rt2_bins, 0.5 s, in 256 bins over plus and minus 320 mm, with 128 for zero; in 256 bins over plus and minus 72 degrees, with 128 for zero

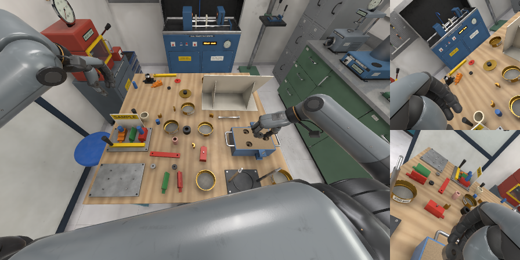R 363 -371 1077, 1 0 -100, 38 92 1, 21, tips 17 27 124, 25 66 124, 6 64 125, -13 42 57. L 546 216 1286, 1 0 -100, -97 26 -1, 26, tips 16 -25 124, 25 -68 124, 6 -68 125, -13 -40 67. Base. Head -11 57. Camera 119 -14 1587, 54 -11 -84, -20 -98 0

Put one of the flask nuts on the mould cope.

0 112 108 107 128 128 158 239 128 128 128 128 128 128 128 128 128 128 128 128 128 128 128 128 128 128 185 128 128 128 128 128 128 128 128 128 128 128 128 128 128 128 128 128
